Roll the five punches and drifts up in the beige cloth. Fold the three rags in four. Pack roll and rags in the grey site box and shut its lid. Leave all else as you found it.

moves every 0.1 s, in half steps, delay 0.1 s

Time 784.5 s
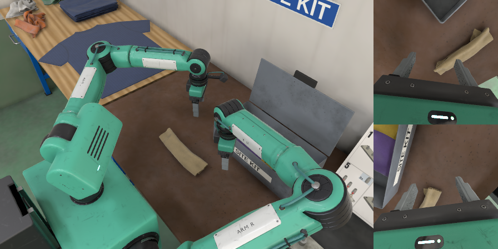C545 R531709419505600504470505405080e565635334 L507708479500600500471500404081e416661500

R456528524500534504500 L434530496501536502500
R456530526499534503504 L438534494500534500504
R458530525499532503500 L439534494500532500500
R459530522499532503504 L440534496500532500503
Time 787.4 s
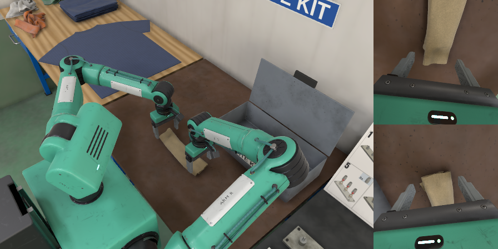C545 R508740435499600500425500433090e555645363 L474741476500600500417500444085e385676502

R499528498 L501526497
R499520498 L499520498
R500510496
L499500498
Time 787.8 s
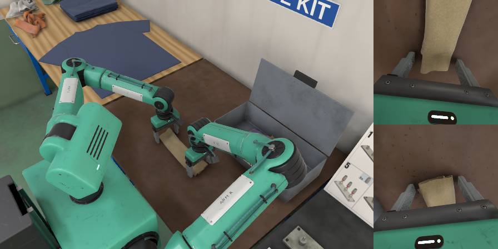C545 R508746435499600500425500433090e555649365 L474747477499600500417500444085e386679502

hold
R499498498
hold
R499500498 L499500496
R499502498
R499502498 L501500497
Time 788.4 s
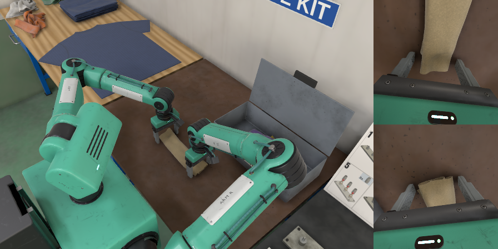C545 R508746435499600500425500433090e555649365 L474748476500600500417500444085e386679502

R501502497 L501502497
R501502497 L499502498
R499502498 L499502498
R499502498
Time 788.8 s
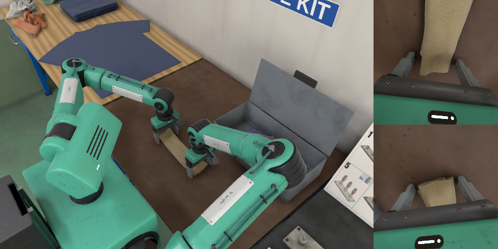C545 R508747435499600500425500434090e555649365 L474748477500600500417500444085e386679502

R499504498500498500494 L499500498500500500494
L499502498
R497502497
hold
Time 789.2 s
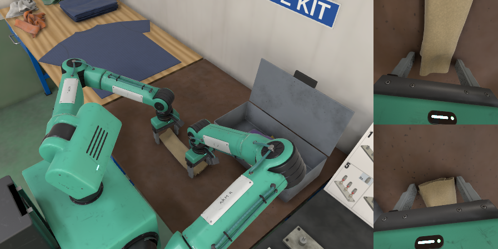C545 R509747435500600501426501433084e555649366 L474749476499600500417499444085e386679502

hold
hold
R497502497498500501494 L501500497502500499495
hold
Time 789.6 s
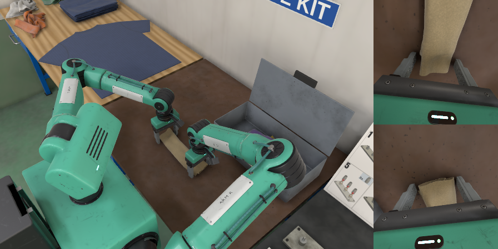C545 R509747435500600500426501433084e555649366 L474749476499600500417499444075e386679502

L502500499
R497502497501498502497
hold
R499502496499500503503
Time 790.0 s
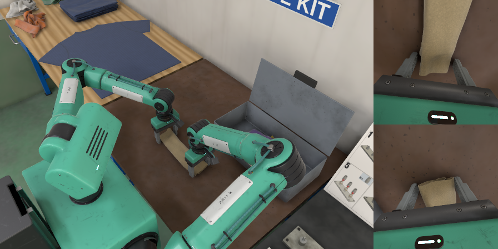C545 R508747435500600501426501433075e555649366 L474749476499600500417499444075e386679502

R499502496500500500495 L502502499502500499494
R499502498500500500494
R499502498
L502500499
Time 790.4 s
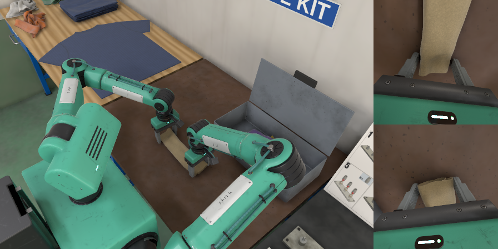C545 R508747435500600500426500433072e555649366 L474749476499600500417499445069e386679502

R499504498500500500492 L502500499501500497494
hold
R499502498
R499502498500500500503
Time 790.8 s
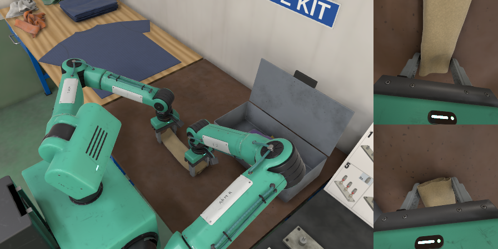C545 R508747435500600501426501433064e555649366 L474748476499600500417499445064e386679502

R499502498498500501495 L502500499500498500494
R502502499500500500490
R499502498501500502496 L502500499
R499502496499500503504
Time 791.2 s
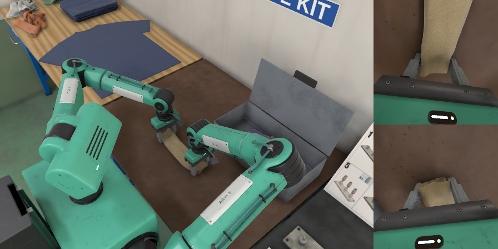C545 R508747435500600501426500433056e555649366 L474749476499600500417499444058e386679502

hold
R502502499500500500500 L501502497
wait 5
L499500498
hold
hold
L501502497
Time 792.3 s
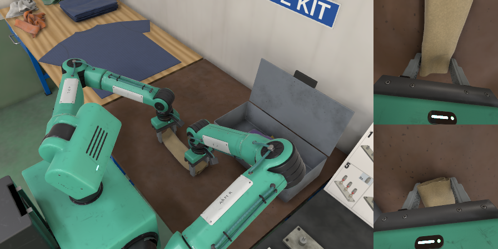C545 R508747434500600500426500433060e555649366 L474749476499600500417499444058e386679502

hold
hold
hold
L501500497
hold
hold
L501502497
hold
hold
L499500498
hold
hold
L501502497
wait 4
L501500497
hold
hold
L501502497
hold
hold
L499500498
hold
hold
L501502497
hold
hold
hold
L501500497
hold
hold
L501502497
hold
R502502499500500500492 L501500497502500499490
L501500497502500499490
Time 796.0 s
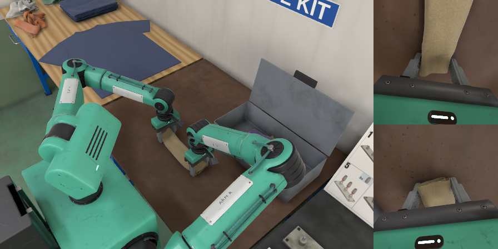C545 R508747434500600500426500433060e555649366 L474749476499600500417499444058e386680502

hold
R499502496500500500503 L500502500499500498504
R499502496500500500495 L500502500499500498497
L499500498
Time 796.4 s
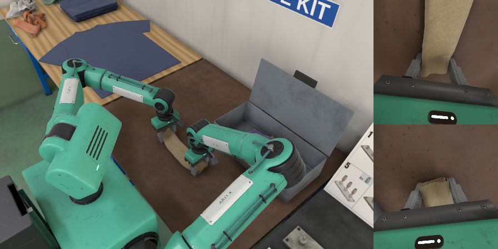C545 R508747435501600501425501433054e555649366 L475749476499600499417499444052e386680502

R499502496498498501493 L499500498502500499500
hold
R497502497501500502494 L499502498502500499494
hold
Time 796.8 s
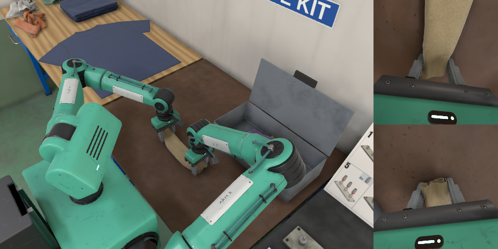C545 R508747435500600500426500433041e555649366 L474749476499600500417499444040e386680502

R497502497498500501493 L502500499502500499493
hold
R497504497
hold
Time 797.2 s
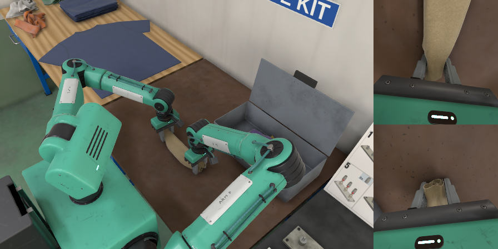C545 R508747435501600500425501433035e554649366 L474749476499600500417499444033e386680502

R497502497501498502494 L502500499499500498495
hold
R499502498498500501494 L502502499502500499493
hold
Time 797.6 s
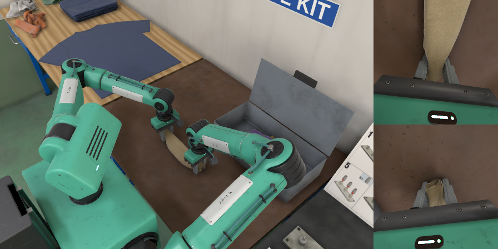C545 R508747435500600500426500433023e554650366 L474749476499600500417499445023e386680502

R499502498501500502494 L502500499502500499494
hold
R497502497500500500493 L502500499502498499494
hold
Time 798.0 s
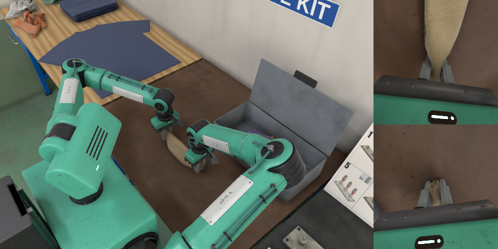C545 R508747435500600501426500433012e555650366 L474749476499600500417499445013e386680502

R497504497498500501494 L502500499499500498493
R497502497501500502495 L502502499499500498494
L501500497
L501500497502500499495
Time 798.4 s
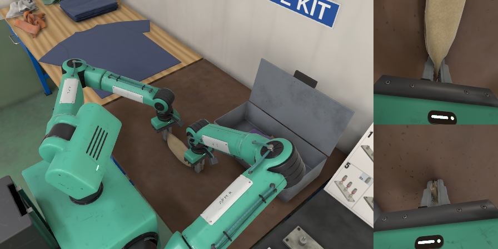C545 R508747435500600501426501433008e555650366 L475749476500600500417500444009e386680502

L499502498
hold
L499500498
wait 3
R499498498 L499498498
R497494499498500501500 L499492498
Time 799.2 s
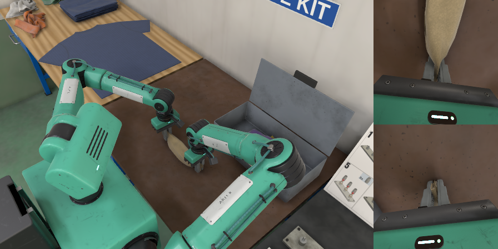C545 R508747435500600501426500433008e555649366 L475748476500600500417500444008e386680502

R499484498 L499484498
R499476498500502500500 L499476498500498500500
R501470497 L499470496500496500500
R501466497502502499500 L499466496
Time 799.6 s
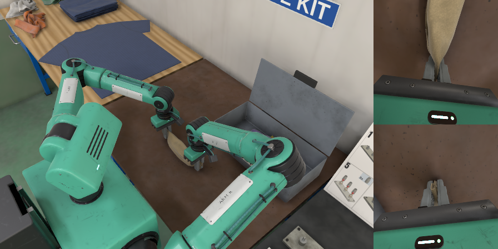C545 R507744435500600500425500434008e554648366 L475745476500600500418500443007e386679502

R499464498 L501464497501498502500
R499462498500504500500 L501462497500496500500
R499462498 L499462496
R499464498500502500500 L499464496500498500500
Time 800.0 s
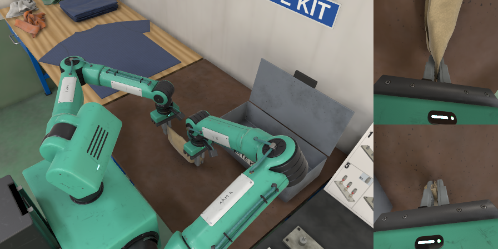C545 R508736435500600500423500436008e554644364 L475738476500600500419500441007e386677502

R499468496 L499466496
R499472498501502502500 L501472497500498500500
R499480498 L501480497
R501488497 L499486498
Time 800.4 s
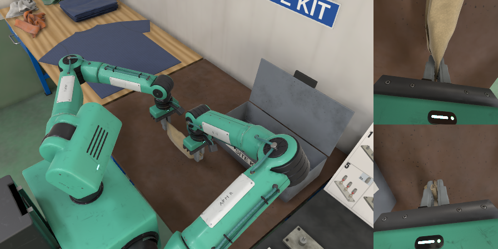C545 R507730435500600500423500437008e554641362 L475732476500600500420500440007e385675502

hold
hold
R499496496
hold
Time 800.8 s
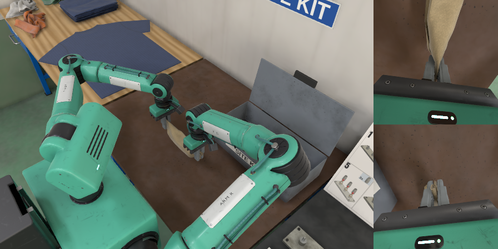C545 R507729435500600500423500437008e554641361 L475731476500600500420500440007e385675502

hold
hold
hold
hold
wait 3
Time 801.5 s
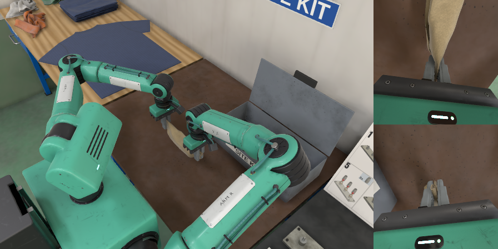C545 R507729435500600500423500437008e554641361 L475731476500600500420500440007e385675502

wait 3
R501488497 L501486497500498500500
R504476499500502500500 L503474497
R507462497 L505460496e513482499
R509450496 L507450495e511478500
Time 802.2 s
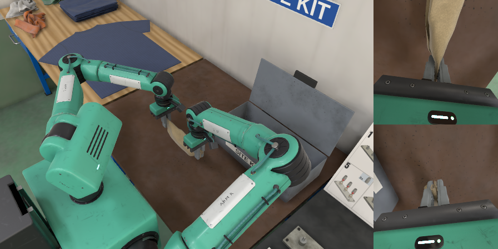C545 R508726435500600500422500437008e554640361 L475727476500600500420500440007e386674502

R511442496502502499500e498474484 L509442496500498500500e515478500
R514442497e496474484 L511440496e520478501
R516444498500502500500e498480484 L513444495500498500500
R517452495 L516452496
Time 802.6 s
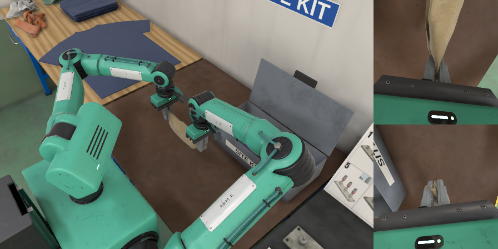C545 R511715435500600500422500438008e554634357 L478716475500600500421500439007e388669502

R519462495 L520462496
R524472495 L523470493
R530478495 L528476493
R536480492 L536478492
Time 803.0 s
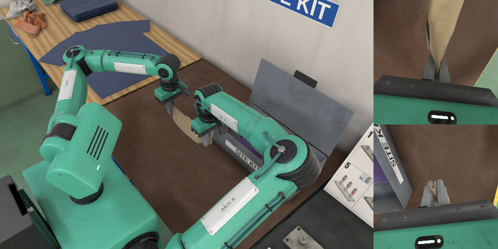C545 R517707435500600500421500438008e555632352 L484708475500600500421500438007e395665502

R541480490 L543480489
R549480487502500499500 L547480488
R553482488 L551482488502500499500
R555484487 L555482487e558482494
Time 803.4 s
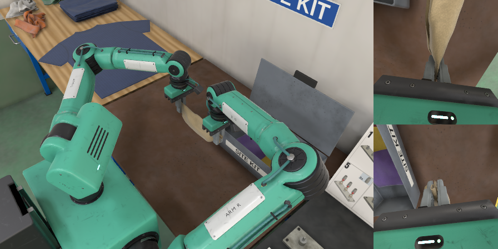C545 R526704433501600501421501438008e558632347 L493705473500600500421500438007e403663502

R558486488 L558484488e557480492
R559486487501500497500 L558486490
R558488490 L558488490501500497500
R556492491 L556490491
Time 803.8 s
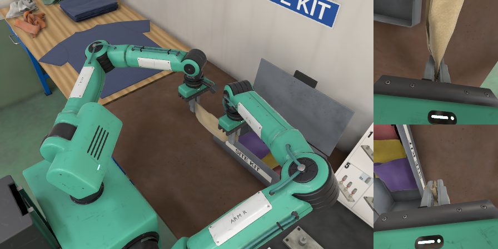C545 R539701431501600501421502438008e561633341 L506702471500600501421500438007e416659500

R555492491e511508485 L555492491
R553494492e508506488 L554494494
R552496495502500499500 L552496497501500497500
R552500497 L552498497
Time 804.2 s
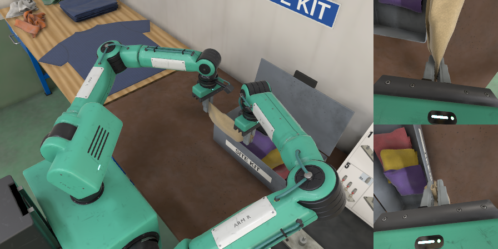C545 R551700429502600501421502438008e564634337 L518702470501600501421501438007e428658497

R557500497501500497500 L555498498501500497500
R558500499503502497500 L556500500503500497500
R558500499503502497500 L558500499
R556502500503500497500 L556502500503500497500
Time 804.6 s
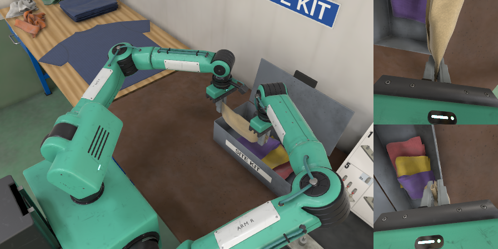C545 R564701430503600502421504439008e566637335 L531702470502600502421503438007e439658494

R556504501 L555504502e549498476
R552506501501500497500 L553504503501500497500
R548506502501500497500 L551502504
R546506503501500497500 L545506504503500497500
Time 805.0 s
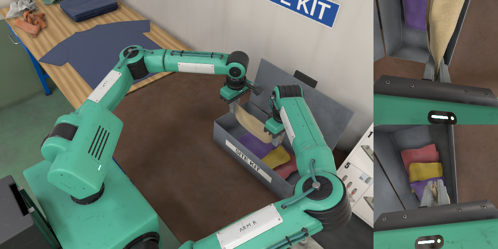C545 R576703430505600503421506439008e568641335 L544704470503600503421505439007e449658489

R540508504 L538508504
R534508504502500499500 L534510504
R530514505 L531514507
R526524507e500518517 L526522507
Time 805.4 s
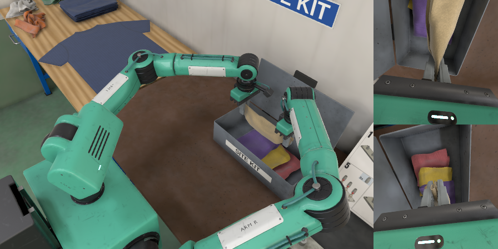C545 R586705431505600504421507439008e569644336 L553707471504600504421506439007e457660484

R522536506 L524536508
R520544507501500497500 L521546509
R517552504 L515550505e516524492
R514550503 L512550502
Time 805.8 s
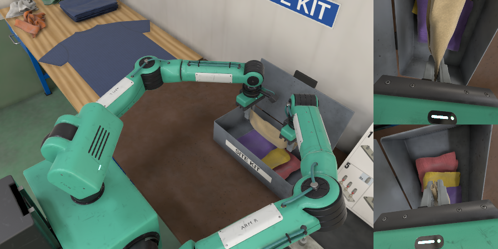C545 R591715433506600504421507439008e570648339 L559716473504600504421506439007e462665481

R504546500 L504544500
R497540499 L498540501
R494538496499500503500 L495538498
R494534496 L494534496498498501500
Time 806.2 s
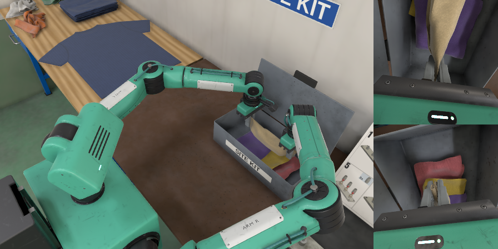C545 R592726433506600504421507439008e571654340 L560727473505600505421506439007e464670481

R496528495 L495528498
R496518495 L495518498498500501500
hold
R497498497 L497498497
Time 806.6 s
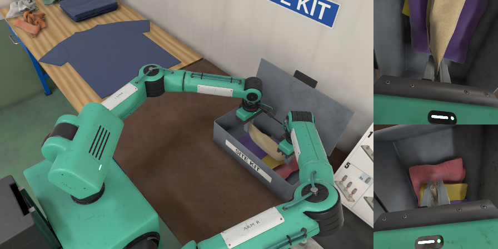C545 R592732433505600504421506439008e572658340 L559733473503600503422505438007e464674482

L497496499
hold
hold
hold
hold
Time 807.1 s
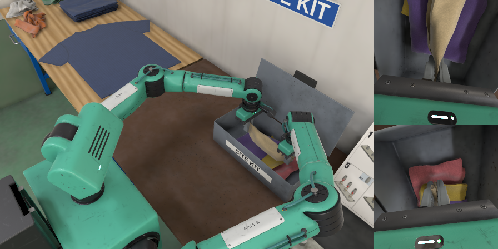C545 R592732433505600504421506439008e572658340 L559733473504600503422505438007e464674482

L496496500
R497496499
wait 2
R497496499
hold
L496496500
R497500499498500501500 L496500500
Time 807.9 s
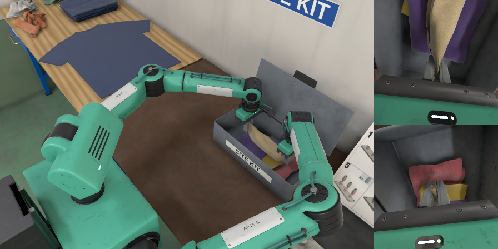C545 R592732433505600504421506439008e572658340 L559733473504600503422505438007e463674482

R497504497 L497504499
R497506497499500503500 L497506497
R497506497 L495506498498500501500
R497506497 L495506498
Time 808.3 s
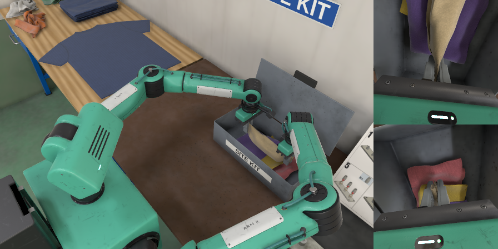C545 R591734433504600503421505439008e572659341 L559735473504600503422505438007e463675482

R495506498500498500500 L495506498
R497506497 L495506498
R497508497499500503500 L497506499498500501500
R497508497 L497508499
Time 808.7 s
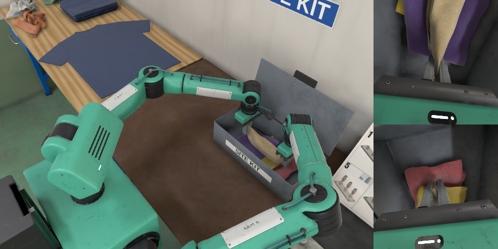C545 R591736433503600502421504438008e572660341 L558737473503600503422504438007e463676482

R495508498 L497508497e505502496
R494506496498500501500 L495506498501500502500
R496506495 L495506498
R497508497 L495508498
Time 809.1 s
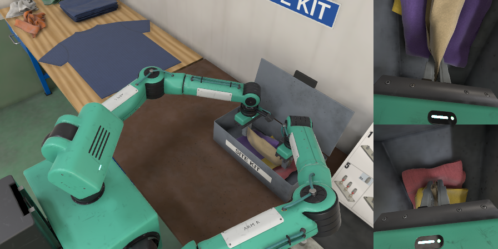C545 R591738432502600501421502439008e572662342 L558740473502600502421503438007e463676482

R497506499 L496506500498500501500
R497502499499500503500 L497502499
R497500499e495502510
L497498499
